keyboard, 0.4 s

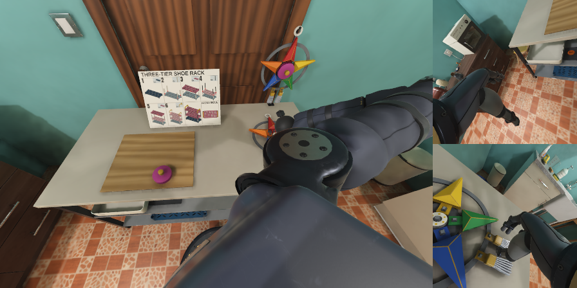R 358 574 390, 0 100 -2, 100 0 0, 40, tips 14 19 124, 24 74 125, 6 74 125, -10 41 62, -22 39 56. L -464 436 -180, 0 100 0, 76 0 -65, 96, tips 15 12 123, 21 -106 124, 4 -106 125, -13 -107 122, -28 -104 102. Base. Head -49 52. Camera 625, 0 79 61, 100 0 0

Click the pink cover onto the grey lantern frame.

R> a71 r29 s12 e8 ring 0 -1 3 little 0 0 3
